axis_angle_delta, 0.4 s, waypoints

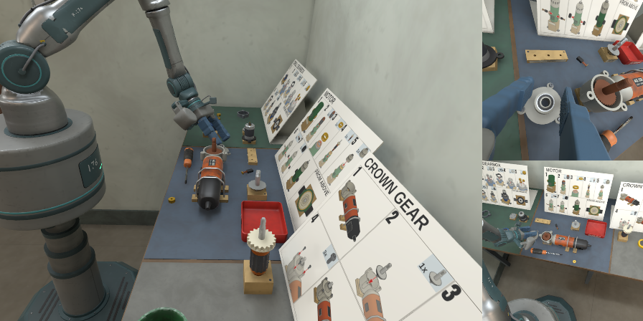R 561 126 55, 56 -43 -70, -51 -85 12, 49. Base. Camera 586 -845 513, 6 87 -48, 100 -4 4

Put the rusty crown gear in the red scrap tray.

position: -0.1 -0.1 7.8; rotation: -0.33 0.67 -0.67 0.1
base: 0.0 0.0 0.0
